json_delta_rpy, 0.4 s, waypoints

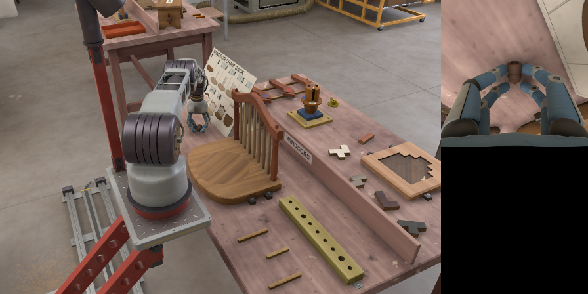R 552 661 20, -1 -2 -100, 85 -53 0, 22, tips 18 -19 147, 18 19 147, -18 17 147, -18 -17 147. Base. Camera -4 -823 1012, 34 75 -57, 91 -42 -2

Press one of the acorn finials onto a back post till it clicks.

{"arm": {"position": {"x": 0.1, "y": 0.1, "z": 0.2}, "grip": 0.19, "thumb": {"thumb_x": 0.0, "thumb_y": -1.4, "thumb_z": -0.2}, "index": {"index_x": 0.0, "index_y": 0.3, "index_z": -1.4}, "middle": {"middle_x": 0.0, "middle_y": -7.7, "middle_z": 0.0}, "ring": {"ring_x": 0.0, "ring_y": 7.7, "ring_z": 0.0}}, "base": {"forward": 0.0, "left": -0.1, "turn_left": 0.0}}
